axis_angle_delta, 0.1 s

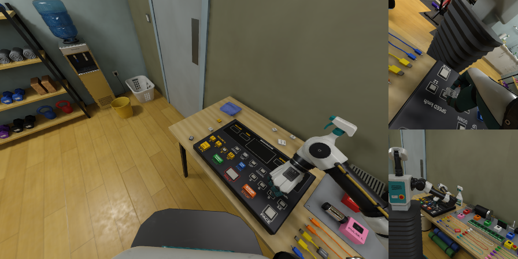R 261 -316 91, 1 0 -100, -62 78 -1, 8, tips 15 31 124, 15 63 125, 7 45 63, -10 43 56, -22 42 51. Base. Camera 74 -1 650, 67 4 -75, 5 -100 0

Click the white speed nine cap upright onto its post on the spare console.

position: -0.2 0.0 -0.1; rotation: 0.01 0.15 0.99 0.8; gripper: 0.0; thumb: 0.1 1.0 -0.3; index: 0.2 -0.9 -0.3; middle: 0.0 0.0 0.0; ring: 0.0 0.0 0.0; little: 0.0 0.0 0.0
base: 0.0 0.0 0.0
